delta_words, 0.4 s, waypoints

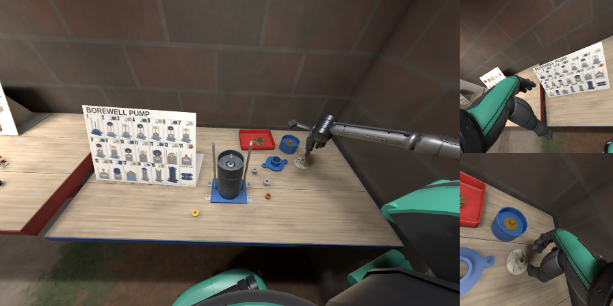R 375 483 489, 9 99 -6, 51 1 86, 35, tips 15 22 124, 24 72 125, 6 72 125, -10 40 66, -21 39 59. L -361 99 186, 0 100 0, 34 0 -94, 96, tips 15 12 123, 21 -106 124, 4 -106 125, -13 -107 122, -28 -104 102. Base. Head -20 40. Camera 1309, 3 72 69, 100 -4 0

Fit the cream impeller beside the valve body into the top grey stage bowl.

R left 1 down 37 away 1 ccw 13 close 1t500500500i500500500r500501499l500501500 L right 0 B500500500
